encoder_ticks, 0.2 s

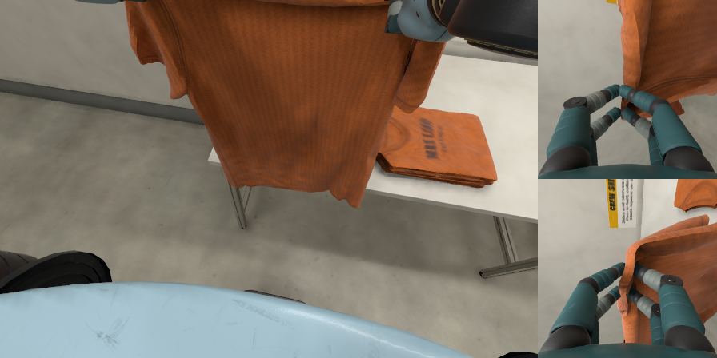R joints 113 40 -78 131 55 -98 -95, 478 -87 1357, 91 0 -42, -42 -1 -91, 0, tips 19 -7 132, 19 9 131, -19 3 130, -19 -14 131. L joints 95 80 -58 140 63 -79 59, 477 261 1358, 91 0 -42, -42 0 -91, 0, tips 19 -5 128, 19 -15 129, -19 -16 130, -19 -1 129. Torso joints 815. Base. Head 12 60. Camera 118 14 1498, 48 10 -87, 20 -98 0
3335,2498,1155,3539,2676,937,971,0,19,-7,132,19,9,131,-19,3,130,-19,-14,131,3132,2962,1383,3641,2760,1146,2724,0,19,-5,128,19,-15,129,-19,-16,130,-19,-1,129,815,0,0,2048,2180,2733

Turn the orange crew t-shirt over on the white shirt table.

3334,2499,1155,3541,2673,936,972,0,18,17,118,19,-23,111,-19,-25,110,-19,16,113,3133,2964,1380,3643,2759,1148,2724,0,19,-19,118,19,11,116,-19,12,115,-19,-26,111,787,0,0,2048,2179,2733
